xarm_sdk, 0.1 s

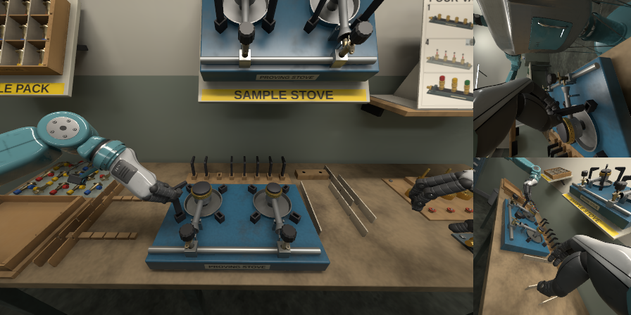R 406 -385 183, 18 20 -96, 64 72 27, 45, tips 15 17 124, 22 76 125, 4 77 125. L 492 157 155, 45 -46 -76, 71 70 0, 4, tips 16 -35 124, 21 -54 125, 5 -53 125. Base. Head 0 33. Camera 212 0 439, 84 0 -54, 0 -100 0
right.set_servo_cartesian([406.4, -385.5, 183.3, 164.6, 0.2, 138.1])
right.set_gripper_position(400)
right.move_thumb(15.1, 16.5, 124.3)
right.move_index(21.6, 76.4, 125.2)
right.move_middle(4.3, 77.0, 125.0)
left.set_servo_cartesian([492.1, 156.5, 154.9, 179.7, 40.1, 134.3])
left.set_gripper_position(32)
left.move_thumb(15.7, -34.9, 124.1)
left.move_index(21.3, -53.9, 125.1)
left.move_middle(4.7, -53.1, 124.9)
base.move(0.0, 0.0, 0.0)
head.move(0.0, 32.7)

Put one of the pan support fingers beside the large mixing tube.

right.set_servo_cartesian([406.3, -385.5, 183.3, 164.6, 0.2, 138.1])
right.set_gripper_position(402)
right.move_thumb(15.3, 15.8, 124.3)
right.move_index(21.5, 76.1, 125.1)
right.move_middle(3.8, 77.6, 125.5)
left.set_servo_cartesian([490.9, 157.5, 152.2, 178.0, 39.9, 131.1])
left.set_gripper_position(0)
left.move_thumb(15.9, -43.2, 121.7)
left.move_index(20.3, -48.9, 123.4)
left.move_middle(4.8, -49.1, 122.8)
base.move(0.0, -0.1, 0.0)
head.move(-0.1, 32.8)
